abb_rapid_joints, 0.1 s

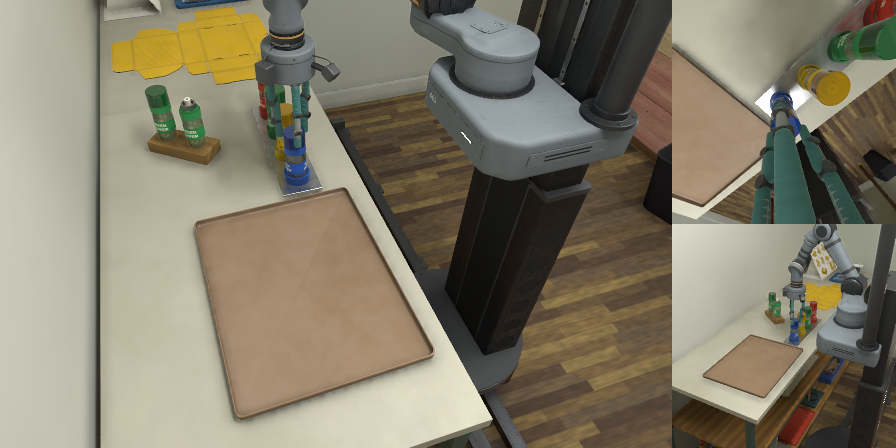R joints 74 -74 29 127 -8 29 -7, 401 -155 133, 0 -1 -100, 0 -100 1, 46. Torso joints 813. Base. Camera 588 718 766, -21 -67 -71, -95 31 0
MoveAbsJ [74.1,-73.7,28.7,126.5,-8.2,28.6,-6.9], vmax, fine, tool0;
g_MoveTo 46.4;
Set_torso [813.2];
Set_base [0.0,0.0,0.0];

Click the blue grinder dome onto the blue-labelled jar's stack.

MoveAbsJ [73.9,-73.4,29.2,126.1,-8.0,29.0,-7.5], vmax, fine, tool0;
g_MoveTo 60.6;
Set_base [0.0,-0.1,0.0];
